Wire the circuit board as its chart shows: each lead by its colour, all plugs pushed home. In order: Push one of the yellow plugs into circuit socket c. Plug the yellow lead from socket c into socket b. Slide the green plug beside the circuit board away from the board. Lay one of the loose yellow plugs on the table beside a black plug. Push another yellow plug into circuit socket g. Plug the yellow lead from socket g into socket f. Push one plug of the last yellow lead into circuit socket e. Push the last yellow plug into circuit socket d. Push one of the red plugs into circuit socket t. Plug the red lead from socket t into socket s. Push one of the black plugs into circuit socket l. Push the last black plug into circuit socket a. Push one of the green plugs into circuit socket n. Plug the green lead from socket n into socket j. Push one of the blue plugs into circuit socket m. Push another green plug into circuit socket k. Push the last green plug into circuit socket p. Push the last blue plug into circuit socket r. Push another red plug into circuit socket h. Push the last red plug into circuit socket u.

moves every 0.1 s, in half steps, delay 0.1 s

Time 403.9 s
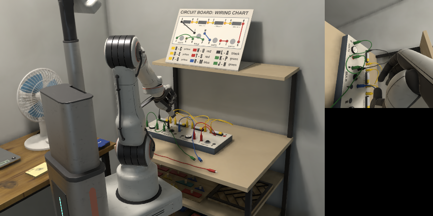C520 R502654654552581527469488594007t524546654i525587657m508561605r486557594l470555584e464552519

R506500481495482503500
R502506467489470504500
R497510461480460504500
R493512462478456505500
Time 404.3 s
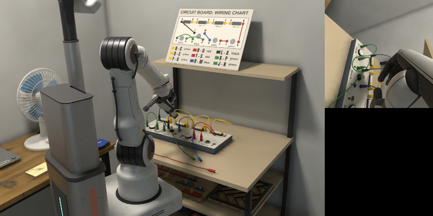C520 R502655648544584532450494586007t524546654i525587657m508561605r486557594l470555584e461552517

R490516465476456506500
R490516465474458506500
R492516467471460506500
R497516466468460507500
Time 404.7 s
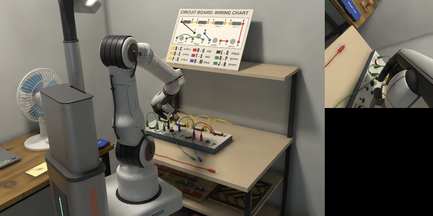C520 R499659640531591528425506565007t524546654i525587657m508561605r486557594l470555584e462551523

R502518467468462507500
R506520468468462507500
R513522469469462505500
R520524470468462504500
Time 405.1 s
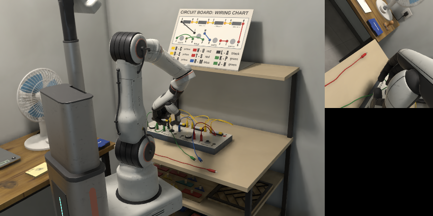C520 R500663632522597514409515538007t524546654i525587657m508561605r486557594l470555584e470551536

R522528471468462504500
R525532474466462505500
R526532475468462504500
R526534475468462504500
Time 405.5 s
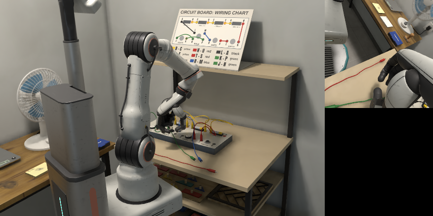C520 R505670625517599497402517506007t524546654i525587657m508561605r486557594l470555584e479554552

R526536475468462504500
R527538478468462504500
R527536481468462504500
R528538482466462503500
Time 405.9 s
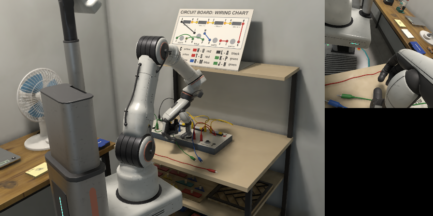C520 R511677619517596479404511474007t524546654i525587657m508561605r486557594l470555584e487562568

R529538485467462501500
R525534487472466502500
R519524490477474502500
R510512495
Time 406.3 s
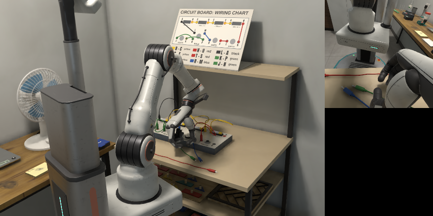C520 R517685616522590463414500449007t524546654i525587657m508561605r486557594l470555584e491572582

R501502498498496499500
hold
hold
R498500499
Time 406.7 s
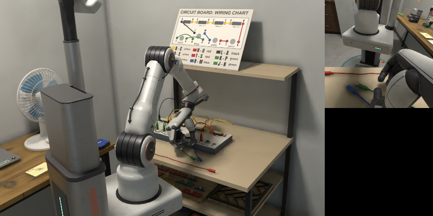C520 R517685616523590463414500449007t524546654i525587657m508561605r486557594l470555584e491572583

R501500496t500502500i500498500
R510506479500504500500i500498499r500500499
R518514463500506500500i500498500r500500499
R522524459500508500500i500498499
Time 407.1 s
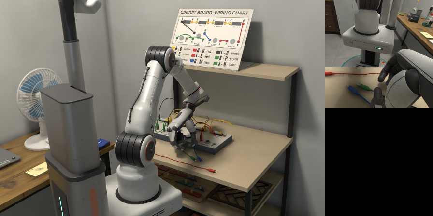C520 R519686612522590462413500451005t524548654i525587657m508561605r486557594l470555584e493572582

R519530466500508500500t501503498i501495498m500501497r500501497l500501497
R511530478t501500500i500499500m500501501r500500501l500500501
R506526490t500500501r500500501l500500501
R501518496
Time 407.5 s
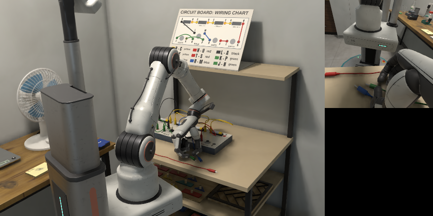C520 R522693607520590461411500454004t525548654i525585657m509562605r486557594l470555584e496573582

R500512497m500500501
R498506499t500499500
Rt499501500i500498500
Rt499504500i500496500
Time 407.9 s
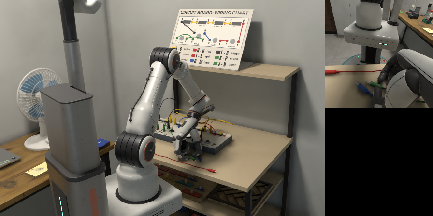C520 R522694607521590461411500454003t525549654i526585656m509562605r486557594l469555584e496573582

Rt499504501
Ri500496501
Rt499503501i500496501
R498506496i501496501
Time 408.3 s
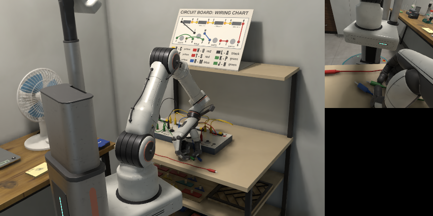C520 R522694607521590462411501454000t526552654i526581657m509562605r486557594l469555584e496573582

R498506496t499500500i500499500
R498502496t499503498i500496498m500500498r500500498l501500498
R498496496t500506497i501494497m500500495r500500496l501501496
R500488497t500507497i501493497r500500496
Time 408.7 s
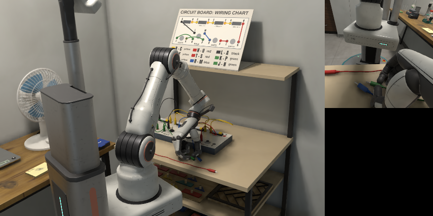C520 R522694607521590461411500454000t525552654i526579656m509562603r486557592l470556582e496573582

R500480497t500505498i501496498m500500495r500500496l501501496
R500476497t499503499i500498499m500500496r500500496l501501497
R500476497m500500496r500500496l501501497
R500474500t500503499m500500496r500501496l500501497
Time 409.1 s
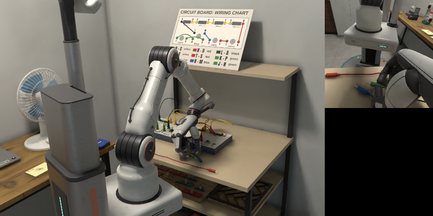C520 R522689607521590462411500454000t524552654i526579656m509562597r486557586l470557577e495571580

R501476498m500500496l500501497
R500484497
Rm500501498r499502498
hold
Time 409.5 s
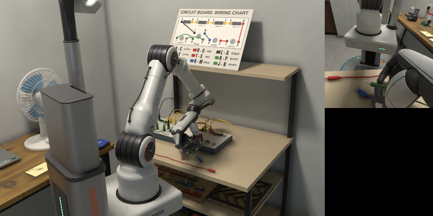C520 R522686607520590461411500454000t524552654i526579656m509562593r486559583l470558575e494570579

hold
R488478505509504502500i501497499r500501499
R473458513516508506500m500500499l500500499
R459436517525510508500t501504498i501496498r500501498
R449428522531514510500t501505498i501495498m500501498r500501498l500501498
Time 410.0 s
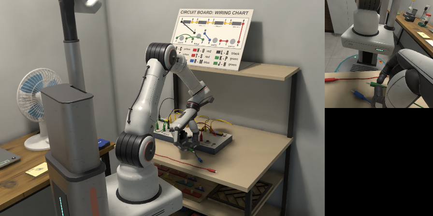C520 R518680610517593468410502457000t524552654i526579657m509563592r486560582l469558574e490564572

R440426530535516512500t501506497i501494497m500501498r500501498
R434432540538518514500t501507497i501494497
R433448556541518514500t501508497i501493497m500500499r499501499
R439466568542518515500t501509496i501492496
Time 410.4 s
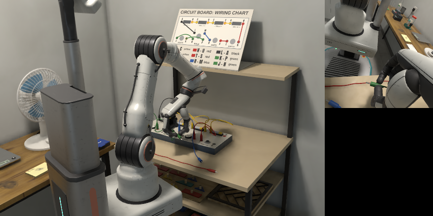C520 R504666619507600493405505469000t525553654i527578656m509564590r486561580l469559573e481556557

R452480577544520514500m500500499
R472490582545522512500t501509496
R493500579546522511500
R507508577547522509500
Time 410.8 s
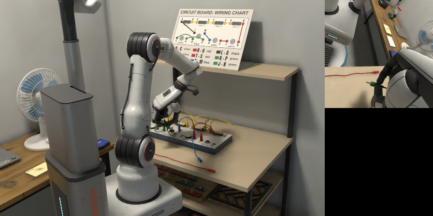C520 R495662638501597524401505484000t525553654i526578656m509564589r485561580l469559573e479554551

R520514575547524506500
R528522569546524505500
R533534557544524504500
R533546547541526501500
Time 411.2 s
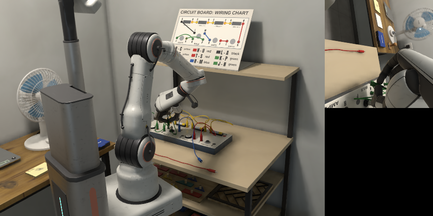C520 R499665656503584554400502502000t525553654i526578656m509564589r485561580l469559573e481555552

R528546535533522499500
R521536521524518497500
R512520510
R504506501506504500500
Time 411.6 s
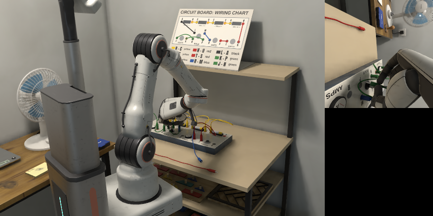C520 R505673664512572569401500517000t525553654i526578656m509564589r485561580l469559573e484556555

Rt500508497i501493497r500500499
R500500497501500498500t500505498i500496498l500500499
Rt500504498
Ri501496498m500500501l501500500
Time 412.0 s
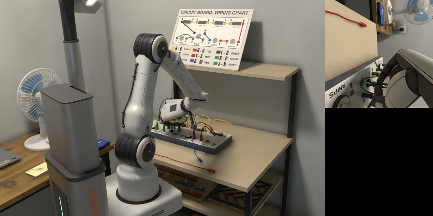C520 R505674664513570570402500518000t524553655i526579657m509564589r486561580l469559572e484556555

Rr500500501l501500501
R501502496
R505508491
R505514491
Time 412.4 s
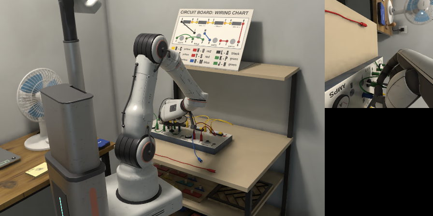C520 R505674663513570570402500518000t524553655i526579657m509564590r486561580l469559573e485556555

R501512498
R496506507
R495504512
R496504507
